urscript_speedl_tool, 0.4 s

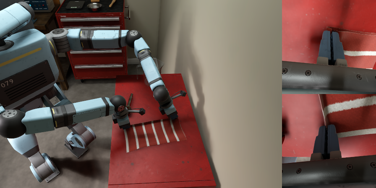R -76 805 589, 15 99 2, 24 -2 -97, 2. L 177 801 651, 45 89 -5, 20 -16 -97, 2. Camera 826, 0 70 71, 100 0 0

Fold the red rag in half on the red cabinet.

speedl(in_tool([0.006, -0.006, -0.043, 0.00, 0.00, 0.00]), a=5) # right
rq_move(255) # right
speedl(in_tool([0.019, -0.001, -0.039, 0.00, 0.00, 0.00]), a=5) # left
rq_move(255) # left
